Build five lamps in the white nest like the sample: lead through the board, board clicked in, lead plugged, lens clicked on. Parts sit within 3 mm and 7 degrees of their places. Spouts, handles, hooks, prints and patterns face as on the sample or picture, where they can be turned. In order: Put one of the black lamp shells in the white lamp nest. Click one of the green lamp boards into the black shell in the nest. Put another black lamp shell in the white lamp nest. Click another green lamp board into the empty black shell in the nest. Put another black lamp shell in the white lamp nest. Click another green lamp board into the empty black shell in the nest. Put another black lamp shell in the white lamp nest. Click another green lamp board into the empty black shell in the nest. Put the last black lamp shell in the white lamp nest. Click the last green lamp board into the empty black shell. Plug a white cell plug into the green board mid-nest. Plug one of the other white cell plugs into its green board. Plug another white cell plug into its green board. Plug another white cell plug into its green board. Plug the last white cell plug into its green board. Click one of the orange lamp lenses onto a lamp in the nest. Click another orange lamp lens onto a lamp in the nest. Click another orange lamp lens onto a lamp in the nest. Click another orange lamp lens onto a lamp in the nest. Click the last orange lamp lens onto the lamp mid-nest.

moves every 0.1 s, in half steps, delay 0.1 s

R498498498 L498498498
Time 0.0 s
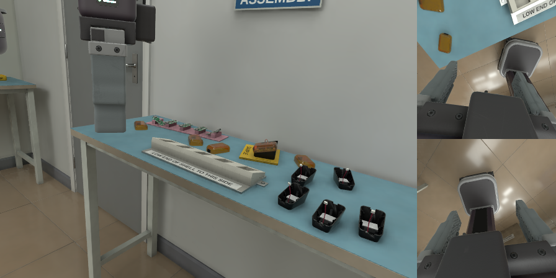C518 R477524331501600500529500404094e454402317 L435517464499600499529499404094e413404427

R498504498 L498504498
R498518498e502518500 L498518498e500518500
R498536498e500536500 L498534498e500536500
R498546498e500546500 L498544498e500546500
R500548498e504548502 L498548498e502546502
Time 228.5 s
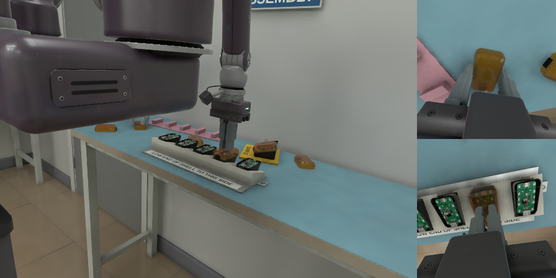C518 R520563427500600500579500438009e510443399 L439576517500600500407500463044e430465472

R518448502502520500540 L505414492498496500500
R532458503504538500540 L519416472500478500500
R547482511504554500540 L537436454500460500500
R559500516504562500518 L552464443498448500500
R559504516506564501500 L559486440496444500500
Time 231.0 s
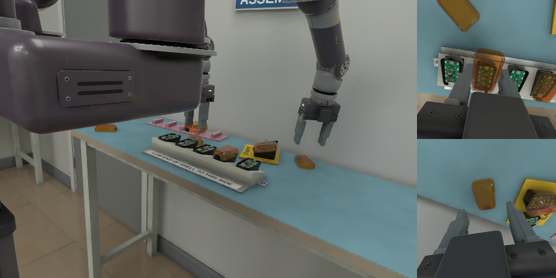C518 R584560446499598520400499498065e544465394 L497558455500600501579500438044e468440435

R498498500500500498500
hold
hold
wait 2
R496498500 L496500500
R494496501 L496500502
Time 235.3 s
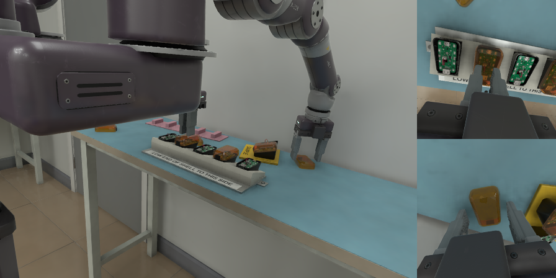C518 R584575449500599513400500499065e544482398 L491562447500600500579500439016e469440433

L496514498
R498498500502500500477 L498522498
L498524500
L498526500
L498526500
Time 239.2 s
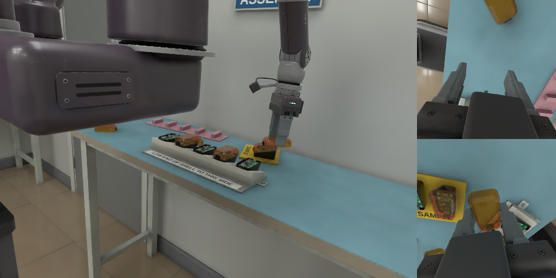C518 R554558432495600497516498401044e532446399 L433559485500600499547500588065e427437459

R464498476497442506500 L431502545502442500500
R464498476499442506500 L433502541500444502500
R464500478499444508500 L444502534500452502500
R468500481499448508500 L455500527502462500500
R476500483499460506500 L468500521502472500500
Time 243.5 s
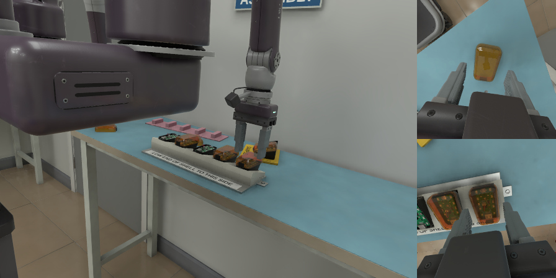C518 R534562416500600500579500438039e524438397 L412571498500600499483501599065e413451468

R500500498 L500526498
R500504498500500500500 L500514496
R500514496 L500504496
R500522496 L500498498502500500477
R500524498
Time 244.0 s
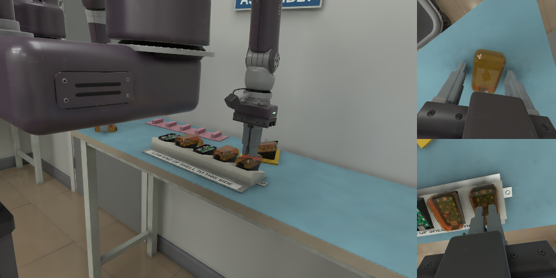C518 R535563416500600500579500438009e524439398 L412578498500600500483500599065e413457470

R500526498
hold
hold
L504498500500500500496
hold
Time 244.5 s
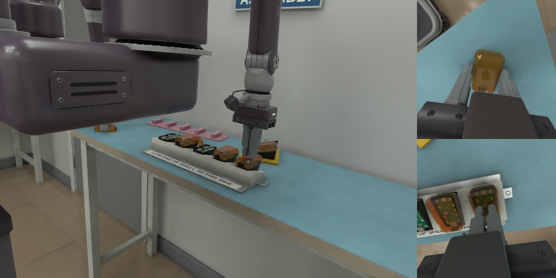C518 R535563416501600500579500438009e524440398 L412578498500600500483500599045e413457470

hold
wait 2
L504498502
L506498505
hold
hold
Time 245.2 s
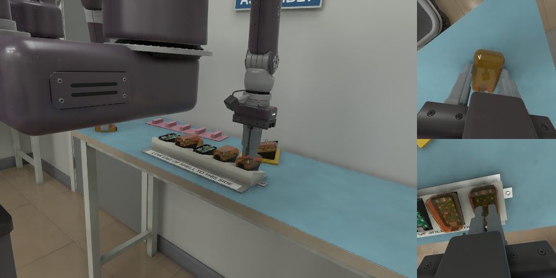C518 R535563416501600500579500438009e524440398 L412578498500600500483500599044e413457470

hold
L502482500
L502460500
L506430499498502500500
L513412495498508500500
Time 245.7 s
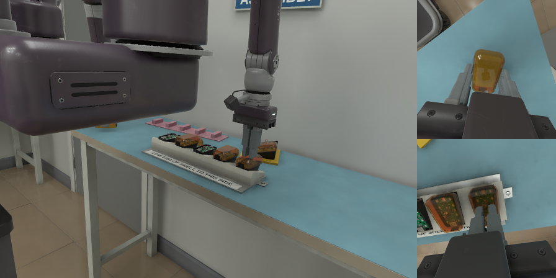C518 R535563416501600500579500438009e524440398 L412573498500600501483499599044e413453469

L534422485498530502500
L555450476498550502500
L565476473500560500500
L569490471500564500500
L569498471498564500500
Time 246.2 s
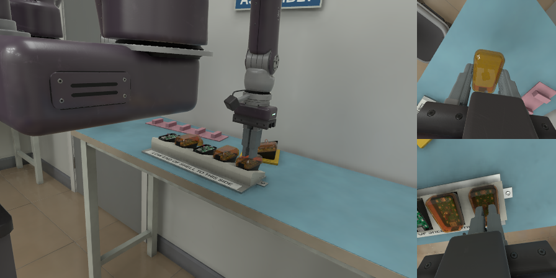C518 R535563416501600500579500438009e524440398 L423558493500600501520499598044e420439462

L569500471498564500500
L569500471500564500500
L570500469500566500500
R500522498 L568500469500564500500
R500514498 L569500471500564500500
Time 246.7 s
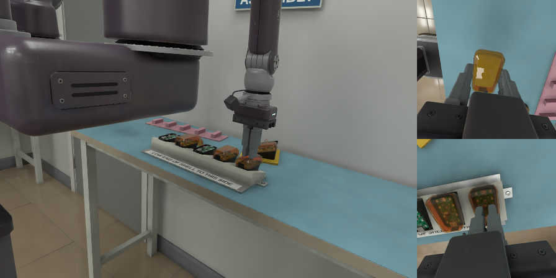C518 R535563416501600500579500438009e524440398 L441558485500600501572500569044e432437459

R500504498 L569500471498562500500
R500490498 L568500469498564500500
R502474498 L566498467500564500500
R504460496500500500540 L564498466500564498500
R515460492500500500540 L564498466500564498500
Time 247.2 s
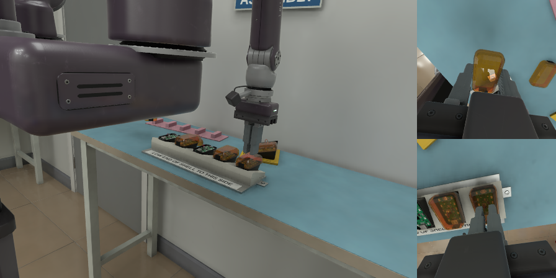C518 R535560416500600500579500438009e524437397 L459558478499600500598501517044e444437453

R529468489500500500540 L564500468500562498500
R537480488500500500540 L566500469500562500500
R537488490500498500540 L565500471500562500500
R531494491500498500514 L559500472500558500500
R523496492 L549500473500550498500
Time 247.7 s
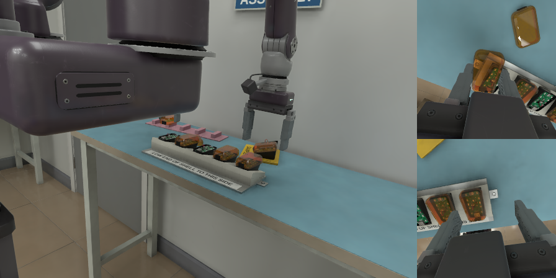C518 R544553413500600500579500439094e527432391 L477559470500600501590501456044e457438446

R513496493 L536500480500538498500
R506496497 L522498486498524500500
R502498498 L509498493498512500500
L502500498
hold
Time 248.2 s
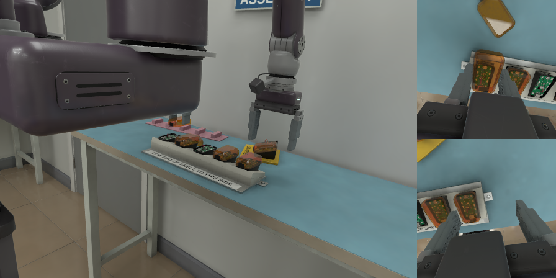C518 R546553412500600500579500439094e529432390 L483559467500600500579500438044e460439444

hold
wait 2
L496498498
R498498500 L494500497
hold
hold
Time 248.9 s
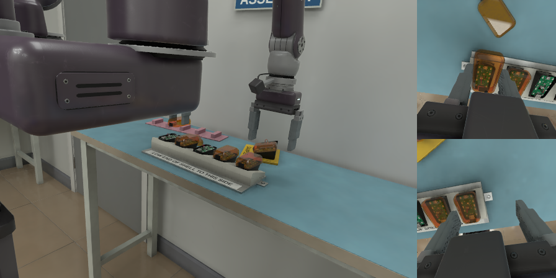C518 R546553413500600500579500439094e528432390 L482559467500600500579500439044e460439444

R498500500 L488502485
L477506471
L470512461500502500500
L470520461
L479526474500502500500
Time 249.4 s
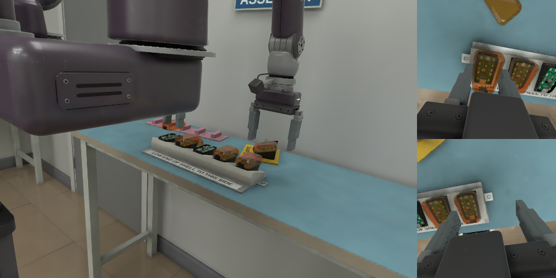C518 R546553413500600500579500439094e528432390 L478561461500600500578500438044e459438443

L491528489
L498524498
L500518500
L498508498
hold
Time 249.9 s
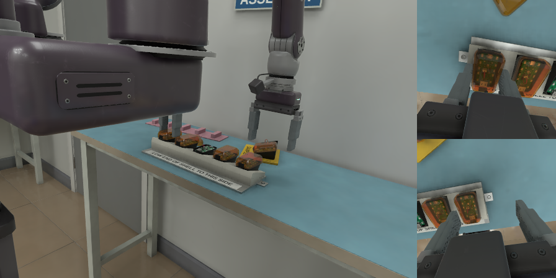C518 R546553413500600500579500439094e528432390 L476567459500600500578500438046e461443443

hold
hold
L498500498500500500511
hold
hold
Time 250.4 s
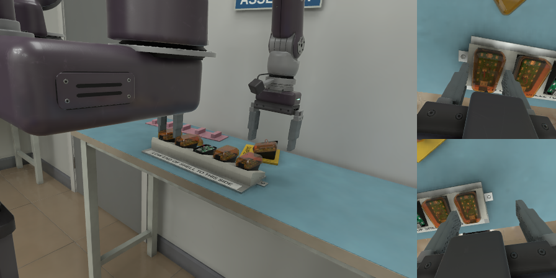C518 R546553413500600500579500439094e528432390 L476567458500600500578500438057e461443443

hold
L498496500
L498486500
L500478500
L500476500
L500478500500498500500
hold
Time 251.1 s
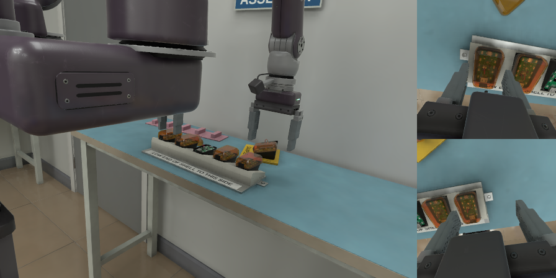C518 R546553413500600500579500439094e528432390 L476564458500600500578500438057e460440442

L498494500
hold
L498498498500500500460
L500500498500500500460
L500500498500500500460
hold
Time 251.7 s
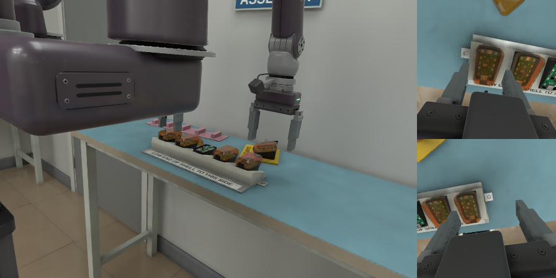C518 R546553413500600500579500439094e528432390 L476562458500600500579500438057e459439442

L498498500
L498498500500500500476
hold
L498498498
L498504498
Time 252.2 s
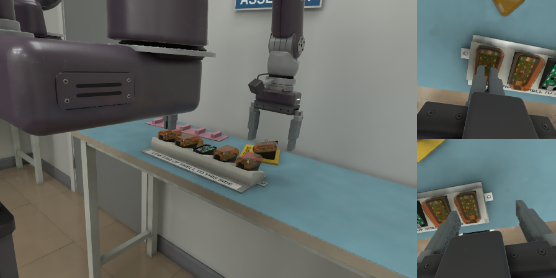C518 R546553413500600500579500439094e528432390 L476562459500600500579500438008e459439442

L498514498
L498522500
L500522500
L500526500
hold
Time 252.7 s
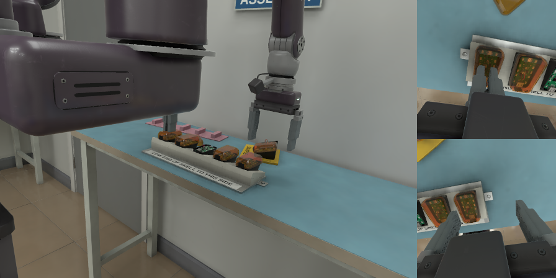C518 R546553412500600500579500439094e529432390 L476564458500600500579500438008e460441443

hold
L500512500
L500494500500502500500
L502470504500510500500
L505448507502520498540
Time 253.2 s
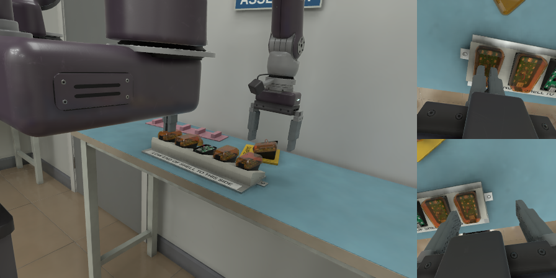C518 R546553413500600500579500439094e529433390 L476563459499600499578500437008e459439442

L509456511502538498540
L512480515500554500540
L518496524500562500523
L520504524500564500500
L518504524500564500500
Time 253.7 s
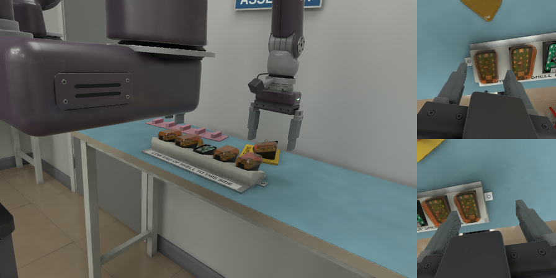C518 R546553413500600500579500439094e528432390 L479556462500600500550500413065e458436442

L518502522502562500500
L518502522502562500500
L516504520502564500500
L516502522500562500500
L518502522500562500500
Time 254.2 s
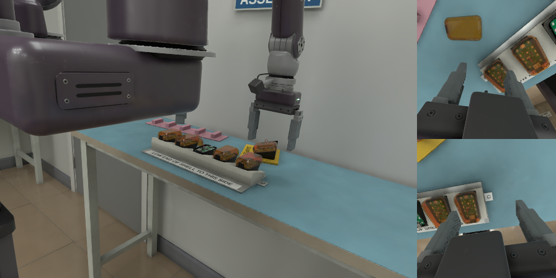C518 R546553413500600500579500439094e528432390 L485558469500600500493500400065e460440444

L518504522502562500500
L518504524502564498500
L518502522500564498500
L516502522500562500500
L518502522502562500500
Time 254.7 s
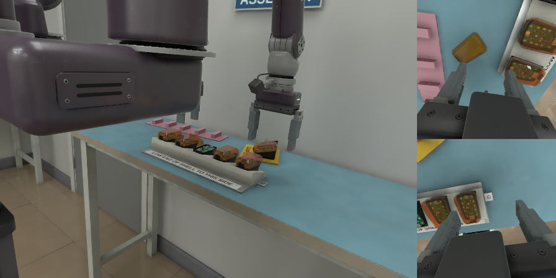C518 R546553413500600500579500439094e528432390 L490559476500600499435499424065e462445447

L516504522502562500500
L518502522502562500500
L516502522500560500500
L510502515500546500500
L507500511502530498500
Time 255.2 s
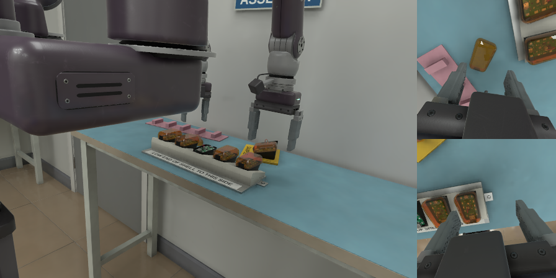C518 R546553413500600500579500439094e528432390 L494560481499600499406499466065e464449449

L504498504502514498500
hold
L498498498500500500500
hold
L500502498
L500512498
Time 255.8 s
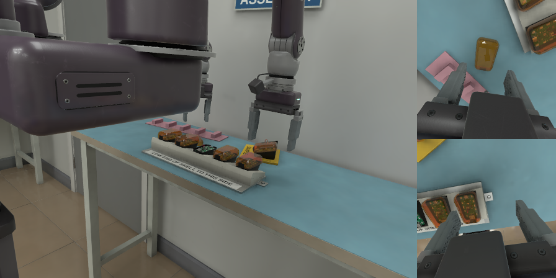C518 R546553413500600500579500439094e528432390 L496561483500600500402500480065e464450450

L498524498
L498546498
L500560498
L500560498
L500548498
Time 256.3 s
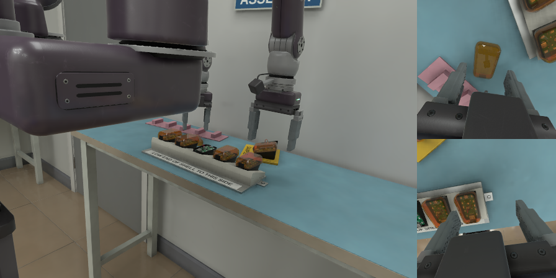C518 R546553413500600500579500439094e528432390 L496570483499600499402499479065e466458451

L500532500
L498520500
L498508500
L498502498
hold
